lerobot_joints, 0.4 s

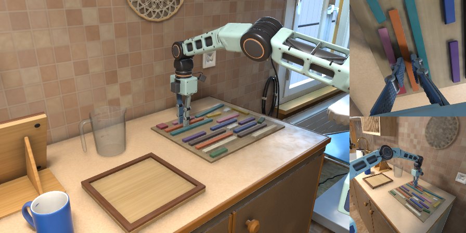R joints -3 70 -29 43 28 72 85, 713 -81 34, 1 0 -100, -98 21 -1, 17. Torso joints 436. Base. Camera 38 783 513, 59 -71 -39, -77 -64 -1
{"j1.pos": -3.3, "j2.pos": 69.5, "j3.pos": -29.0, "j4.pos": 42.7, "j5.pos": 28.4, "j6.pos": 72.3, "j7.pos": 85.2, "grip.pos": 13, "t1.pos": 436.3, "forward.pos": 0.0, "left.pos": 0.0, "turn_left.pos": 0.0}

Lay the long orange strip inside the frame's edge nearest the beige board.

{"j1.pos": -3.3, "j2.pos": 68.4, "j3.pos": -29.1, "j4.pos": 42.5, "j5.pos": 28.1, "j6.pos": 73.5, "j7.pos": 85.4, "grip.pos": 9, "t1.pos": 436.3, "forward.pos": 0.0, "left.pos": 0.0, "turn_left.pos": 0.0}
